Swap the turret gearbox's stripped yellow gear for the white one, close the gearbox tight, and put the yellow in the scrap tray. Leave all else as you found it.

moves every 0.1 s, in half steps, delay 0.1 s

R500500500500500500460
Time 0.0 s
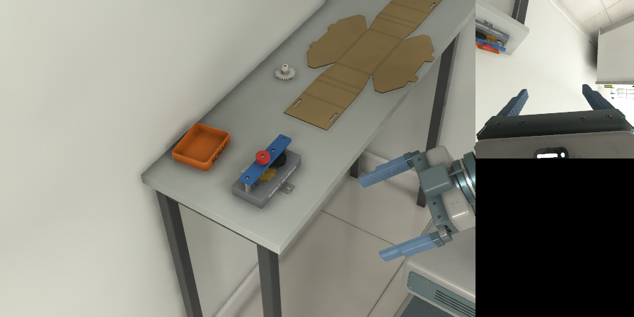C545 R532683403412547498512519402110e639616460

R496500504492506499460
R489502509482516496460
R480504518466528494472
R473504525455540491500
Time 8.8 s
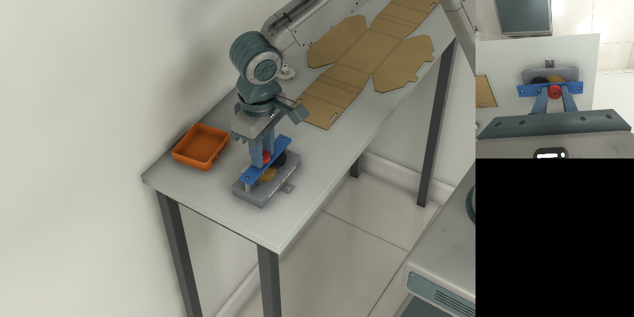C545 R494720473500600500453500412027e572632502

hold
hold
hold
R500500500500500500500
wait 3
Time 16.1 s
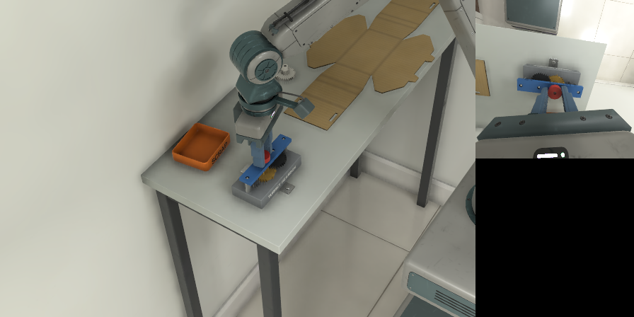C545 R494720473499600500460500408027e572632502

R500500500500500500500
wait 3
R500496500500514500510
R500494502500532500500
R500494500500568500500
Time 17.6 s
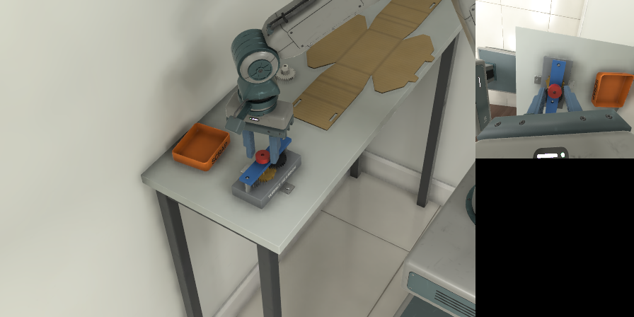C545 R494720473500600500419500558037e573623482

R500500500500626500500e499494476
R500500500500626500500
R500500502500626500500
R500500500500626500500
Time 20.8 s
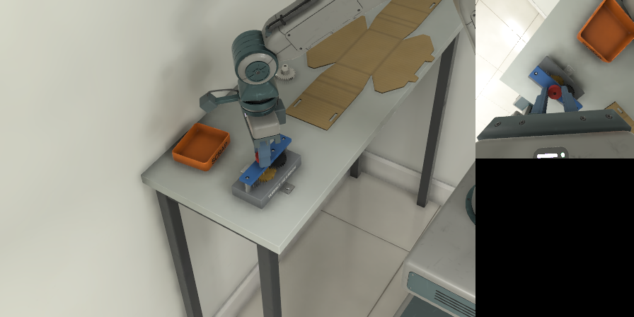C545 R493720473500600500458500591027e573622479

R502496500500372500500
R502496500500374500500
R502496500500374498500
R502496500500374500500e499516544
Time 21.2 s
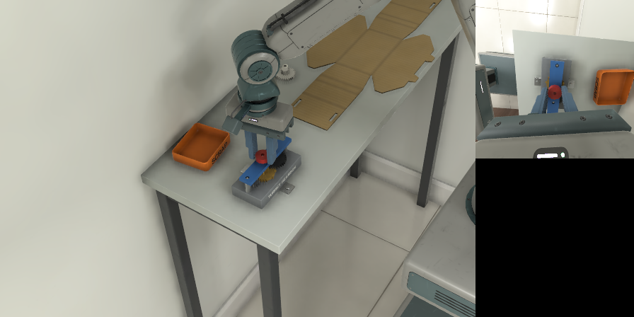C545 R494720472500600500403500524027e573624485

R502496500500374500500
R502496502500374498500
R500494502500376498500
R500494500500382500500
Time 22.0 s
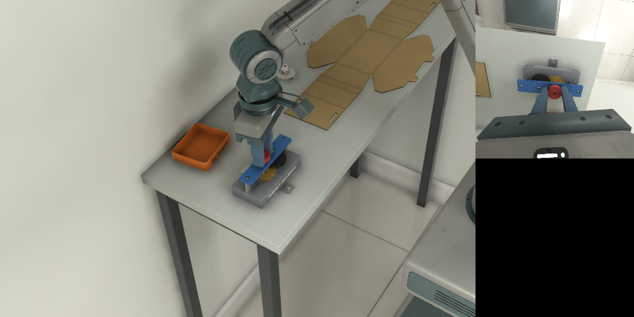C545 R494720473500600500459500409027e572631501

hold
R500500500500500500500
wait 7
R500498500500512500510
R500496500500530500500
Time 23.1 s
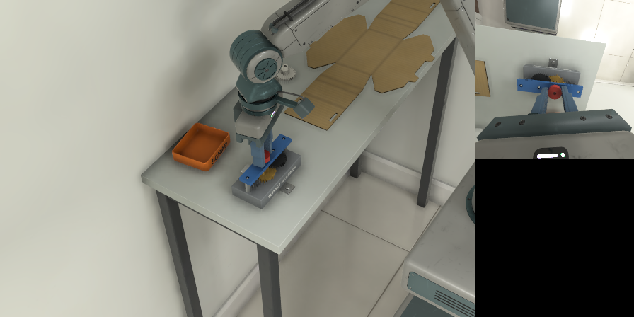C545 R494720473499600500458500409027e572631500

R500496500500566498500
R500498500500602498500
R500498500500622500500
R500498500500626502500
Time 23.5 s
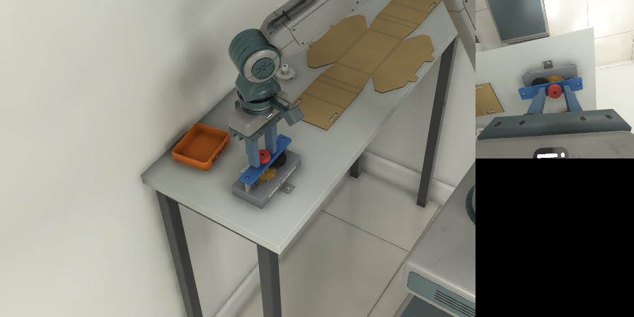C545 R493719473500600500418500443037e573627493

R502500500500626500500
R500502500500626500500
R500500500500626500500
R500500500500626500500
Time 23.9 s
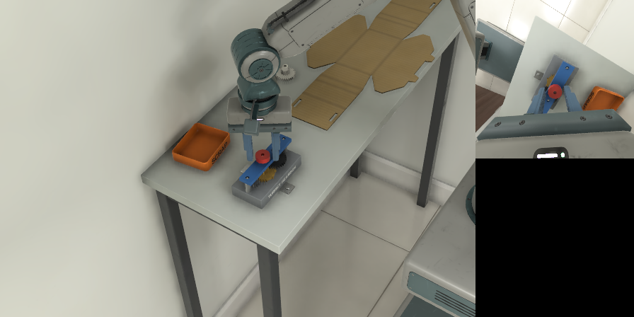C545 R494719473500600500404500529037e573623483

R500500500500626498500
R500500500500624498500
R500500500500624500500e498494478
R500500500500626500500
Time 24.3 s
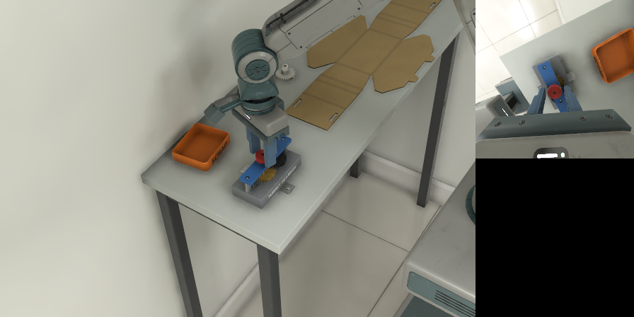C545 R494719473500600500461500592037e573621477

R500500500500626500500
R500500500500626500500
R502500500500626500500
R500500500500626498500
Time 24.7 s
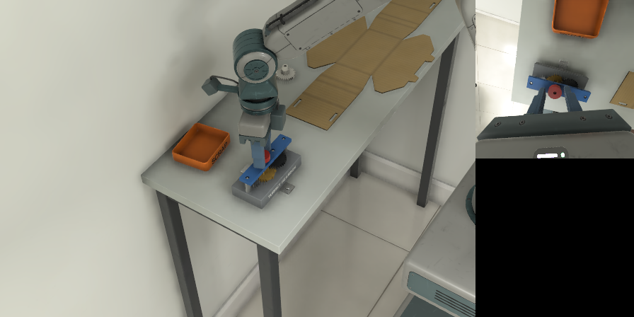C545 R494720473500600500548500588037e572620472

R500500500500626500500
R500500500500626500500
R502500500500626500500
R500500500500626500500
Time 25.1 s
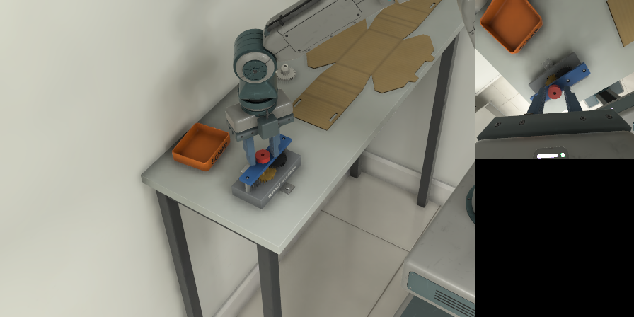C545 R494720473500600500598500518037e572620468

R500502500500626500500
R500500500500624500500
R500500500500614498500
R500500500500596500463
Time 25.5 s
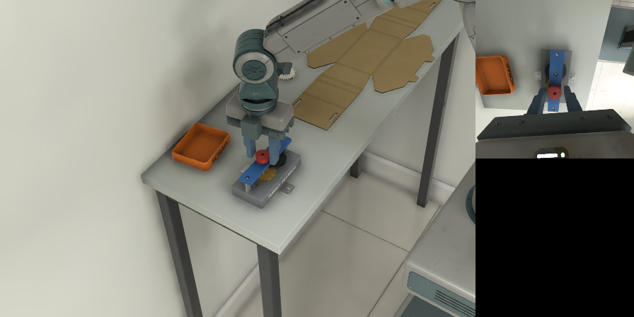C545 R494720473500600500577500436037e571620464

R500500502500552500500
R500500500500502500500
R500500500500442500500
R500500500500400500500e504502521
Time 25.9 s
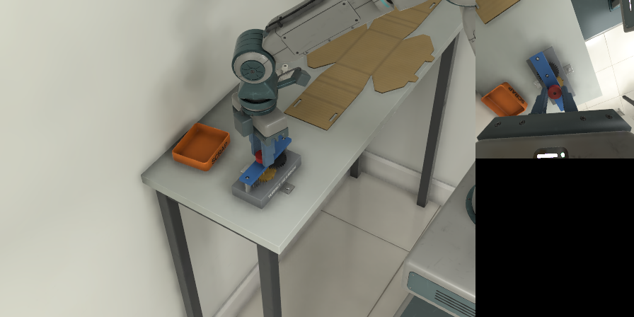C545 R494720473500600500558500419027e571620464

R500498500500378500500
R500498500500374500500
R500498500500374500500
R500498500500374500500
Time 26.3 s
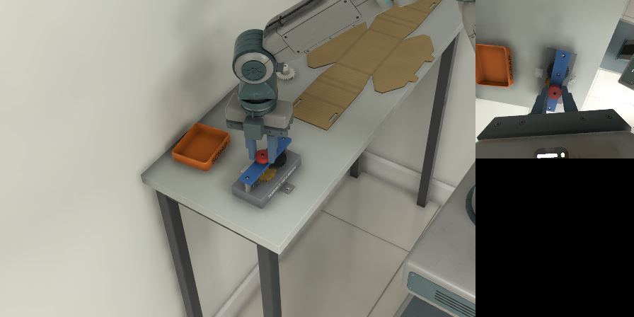C545 R494720473500600500599500490027e572620468

R500498500500374500500
R500498500500374500500
R500498500500374500500
R500498500498374500500
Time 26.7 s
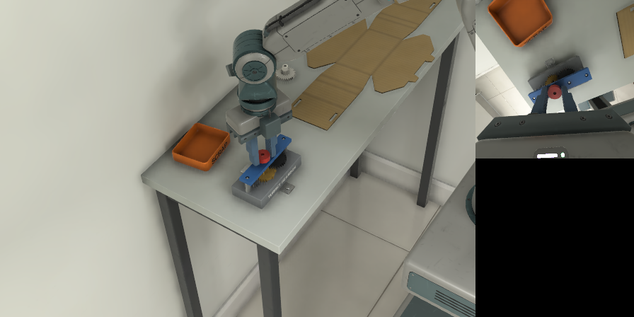C545 R494720473500600500571499571027e572621471

R500498500498374500500e503502528
R500498500500374500500
R500496500498374500500
R502496500498374500500
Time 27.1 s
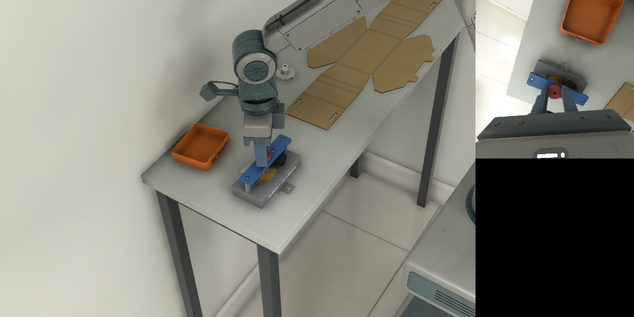C545 R494720473500600501489499599027e572621477

R502496500500374500500
R502496500498374500500e502510536
R502496500498374500500
R502496500500374500500
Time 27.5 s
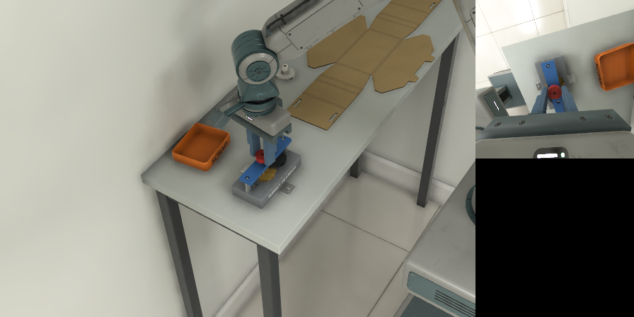C545 R494720473500600500416500554027e573623483

R502496500500374500500
R500496500500374500500
R500496500500374500500
R500496500500374500500e497524552
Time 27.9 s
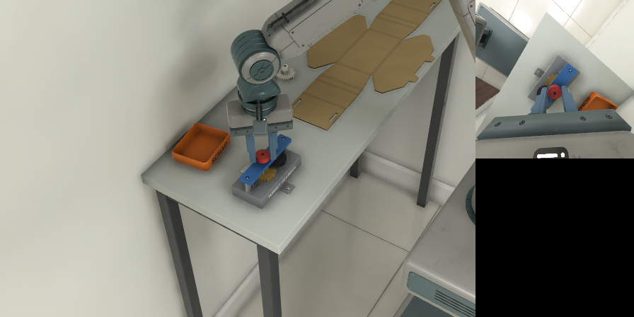C545 R494720473500600500405500469027e573626491

R502494500500382498500
R502494500500396498500
R502494500500434500500
hold
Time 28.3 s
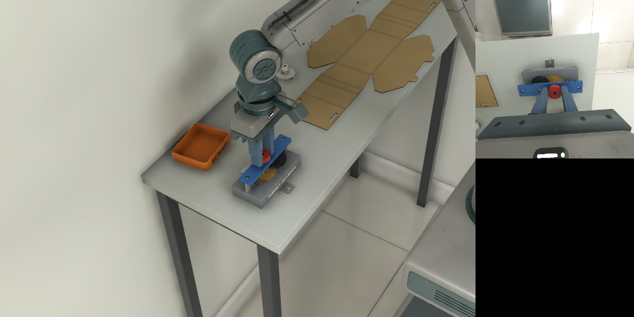C545 R494720473500600500454500411027e573631500

hold
hold
R502498500500500500500
hold
hold
hold
R500500500
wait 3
R502496500500512500510
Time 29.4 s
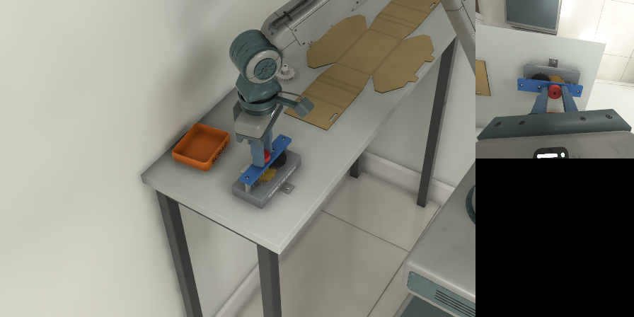C545 R494720473499600500459500409027e572631500

R502496500500530500500
R502496500500568500500
R500498500500602500500
R498498500500622500500
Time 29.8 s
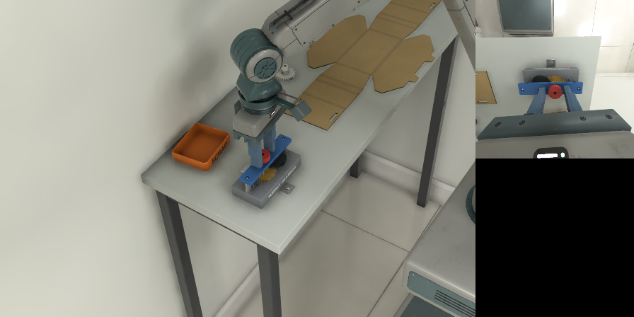C545 R494719473500600500432500427037e573627494

R500500500500626500500
R500500500500626500500
R500500500500626500500
R500500500500626500500
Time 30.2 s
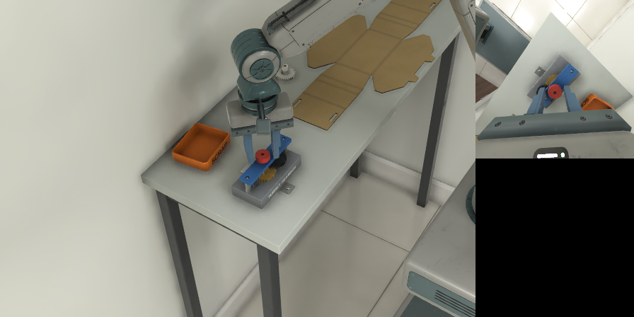C545 R494719473500600500400500507037e573623485

R500500500500626500500
R500500500500624500500
R500500500500624500500
R500500500500626500500
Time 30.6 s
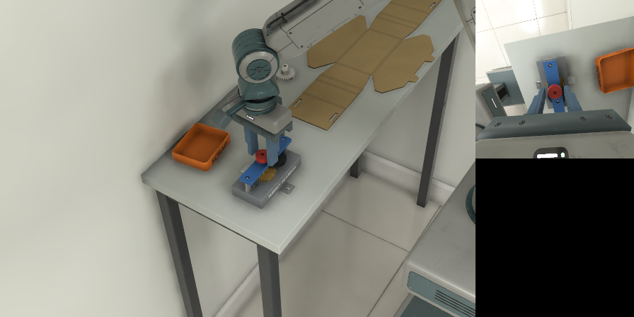C545 R494719473500600500442500581037e573621478

R500500500500626500500
R500500500500626500500e498496482
R502500500500626500500
R502500502500626500500
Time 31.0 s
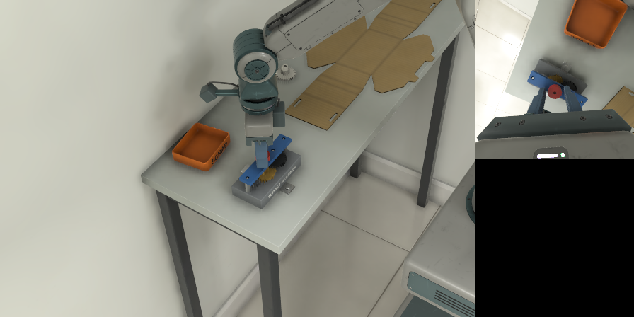C545 R494719473500600500527500596037e572620473

R500500500500626500500
R498500500500626500500
R500500500500626500500
R500500500500626500500
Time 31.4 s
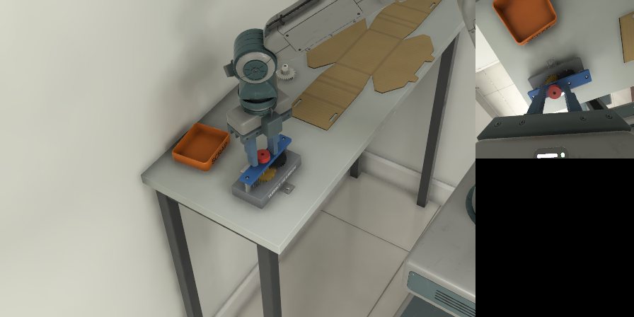C545 R494719473500600500592500540037e572620469

R500500500500626500500
R500500500500626500500
R500500500500624500500
R500500500500614500500
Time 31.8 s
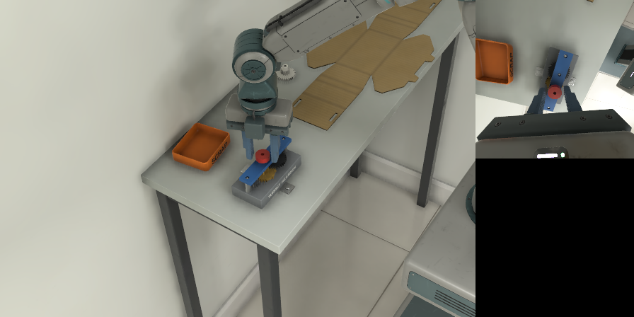C545 R494719473500600500589500453037e571619465

R500500502500596500463
R500500502500552500500
R500500502500502500500
R500500502500442500500
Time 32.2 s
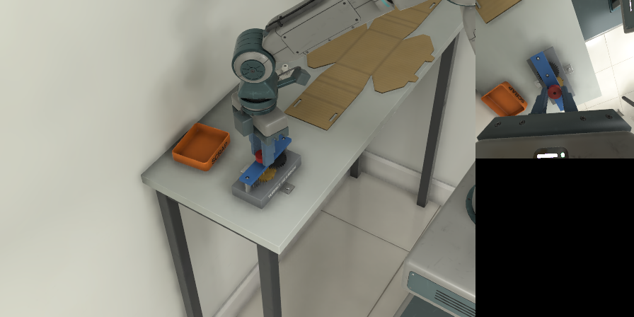C545 R494719473500600500553500415027e571619463

R500500500500400500500
R500500500500378500500
R500500500500374500500e503502524
R500500500500374500500
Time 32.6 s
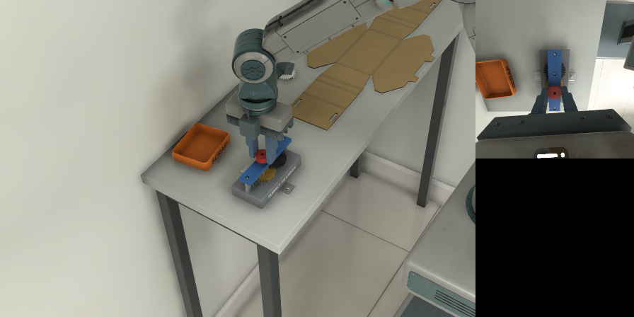C545 R494719473500600500595500468027e572620466

R500500500500374500500
R500498500500374500500
R500498500498374500500
R500498500498374500500
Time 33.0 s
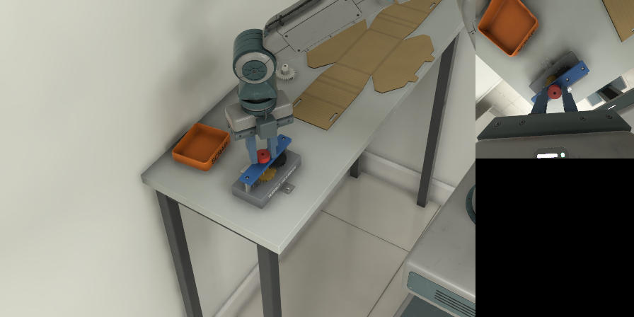C545 R494719473500600500584500553027e572620471

R500498500500374500500
R502498500500374500500
R502498500498374500500
R502498500500374500500e503506530
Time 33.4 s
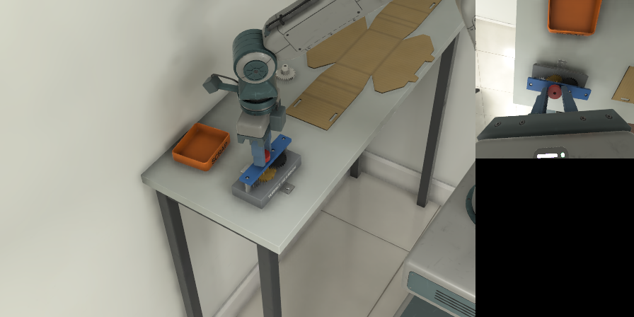C545 R494719473500600500512500599027e572621475

R502498500500374500500
R502498500498374500500
R502498500500374500500
R502498500500374500500
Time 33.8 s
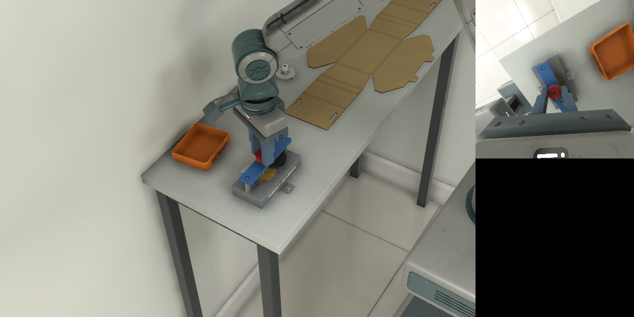C545 R494719473500600500430500572027e573622481

R502496500500374500500
R502496500500374498500
R500496500500374498500e497518546
R500496500498374500500
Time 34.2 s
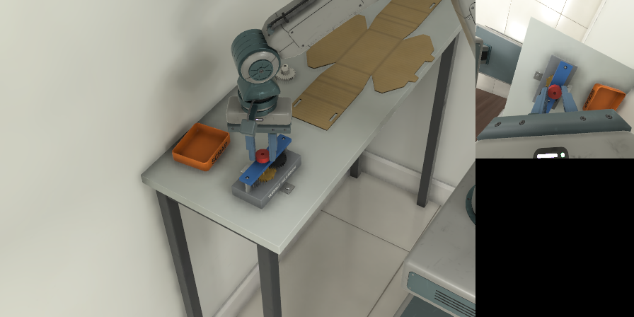C545 R494719473500600501400500491027e573625488

R500498500498376500500
R500500500500382500500
R502500500500396500500
R500500500500434500500
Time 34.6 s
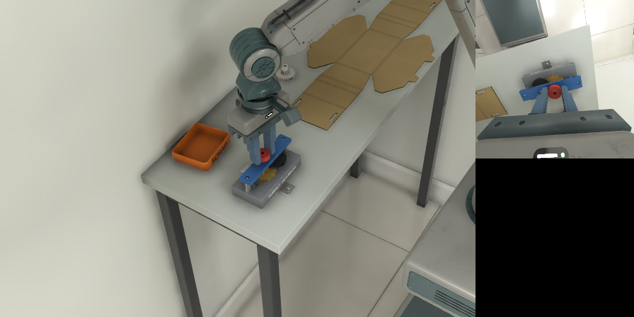C545 R494719473500600500442500419027e573629498

R500500500500474500500
hold
R500500500500500500500
R500498500
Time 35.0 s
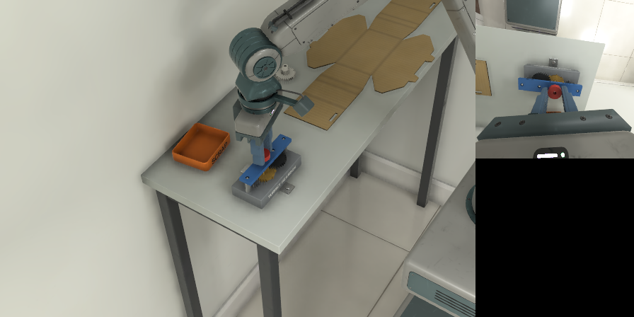C545 R494719473500600500459500409027e573630499

R500484500
R500470496500502500500
R504466484500506500500
R508474467500514500500
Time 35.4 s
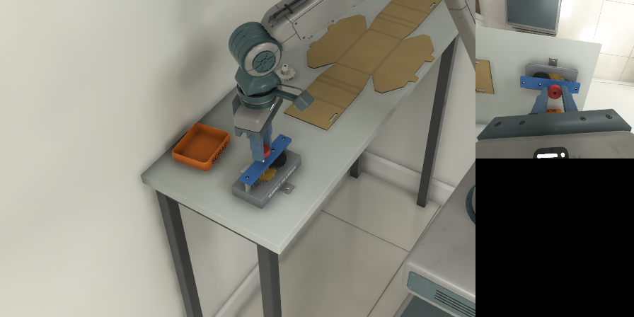C545 R494714471500600500457500410027e574628497

R512484445500534500500
R514496427500554500500
R514514421500570500500
R514532425500576500500
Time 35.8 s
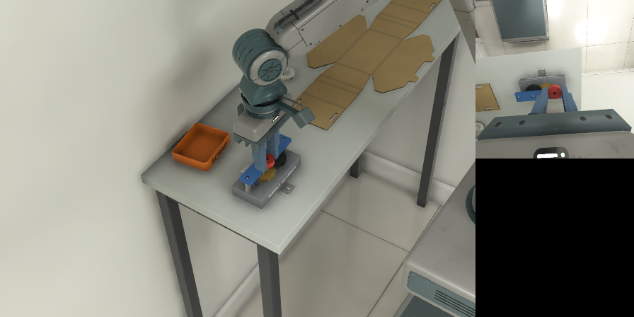C545 R496713458500600500430500429027e574624488

R512556441500578500500
R509572457500576500500
R505576476498558500500
R503570488498534500500
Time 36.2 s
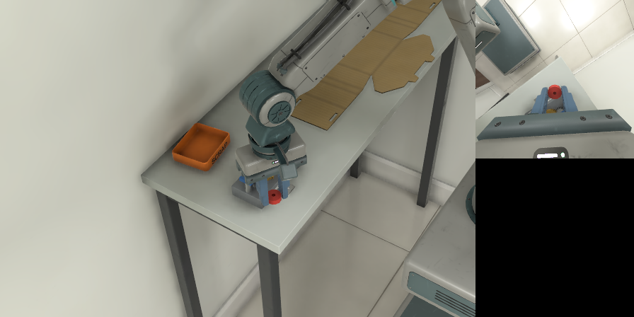C545 R498726448500600500404500472027e568625481

R502552496500516500500
R500536498
R500522500
R500516502
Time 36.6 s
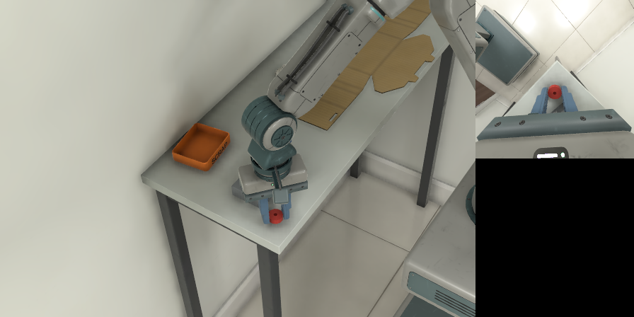C545 R498735448500600500402500479027e563627481

R500508500
R500504500
hold
hold
R500502500500500500516
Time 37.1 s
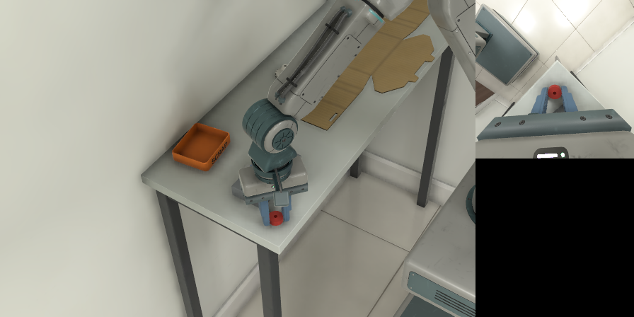C545 R498736448500600500402500479027e563627481

R500500500
R500498500
R500492500
R500478500
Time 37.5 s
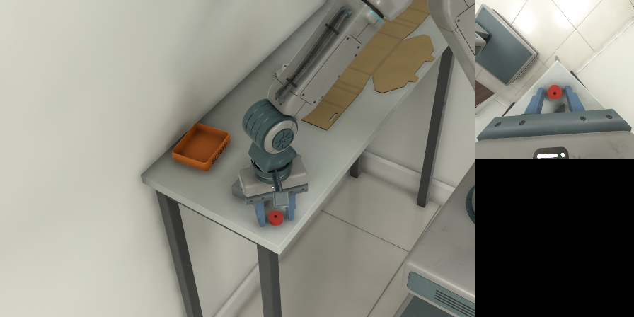C545 R498735448500600500402500479043e563627481

R500460500500502500500
R499438506500516500497
R498422516500534500500
R496420534500554500500
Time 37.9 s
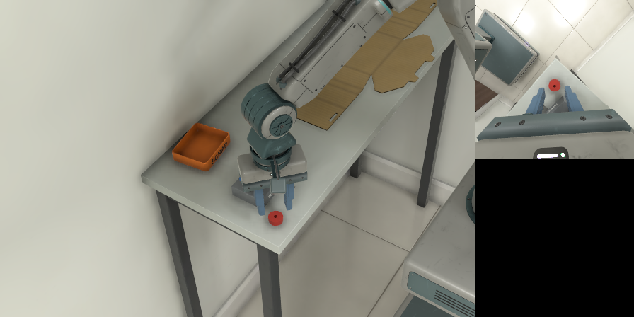C545 R498724449500600500401500490040e570623478

R495430552500568500500
R492452574500576500500e530488501
R491472588500576500500e517494510
R489492587498564500500
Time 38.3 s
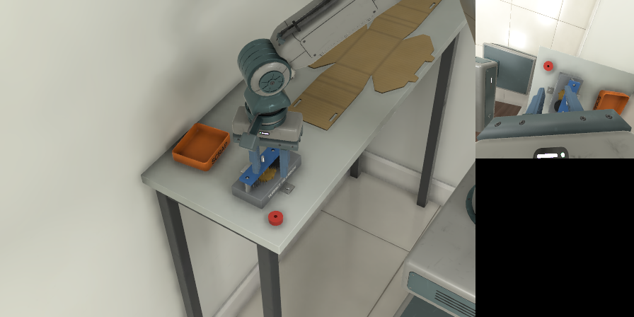C545 R496713463500600500408499540040e577620477

R490504573500546500500
R495514552500526500500
R497516530500512500500
R499514512
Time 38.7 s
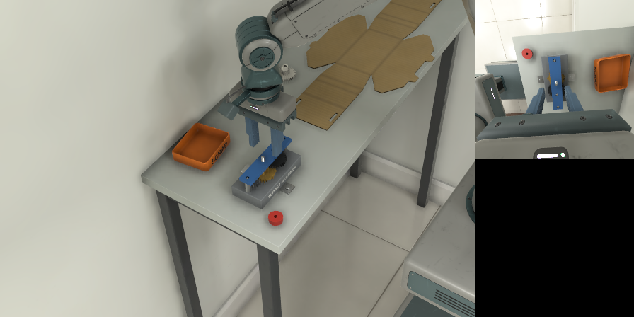C545 R495715474500600499420500560040e576620480

R500508504
hold
hold
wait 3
R498516498
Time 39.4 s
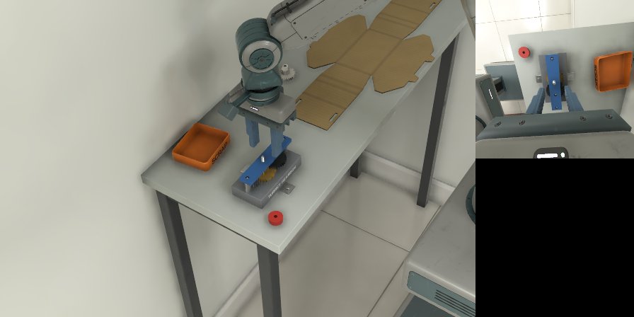C545 R495716475500600500420500560040e576621481

R498530498
R500534498500500498500
R500526500
R500516500
